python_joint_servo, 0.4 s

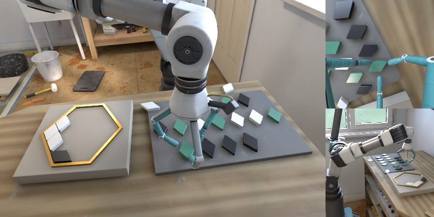R joints 132 22 -110 100 114 -78 125, 636 -23 13, 0 0 -100, 59 -81 0, 48, tips 0 -30 168, 27 16 169, -27 15 168. Torso joints 173. Base. Camera 994 -83 458, -77 1 -63, 5 100 -5
arm.servo_j([2.298, 0.386, -1.924, 1.742, 1.985, -1.357, 2.176])
arm.gripper.move(0.048)
arm.move_thumb(0.000, -0.030, 0.168)
arm.move_index(0.027, 0.016, 0.169)
arm.move_middle(-0.027, 0.015, 0.168)
torso.move(0.173)
base.move(0.000, 0.000, 0.000)

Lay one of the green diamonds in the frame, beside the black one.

arm.servo_j([2.284, 0.388, -1.931, 1.748, 1.971, -1.343, 2.172])
arm.gripper.move(0.049)
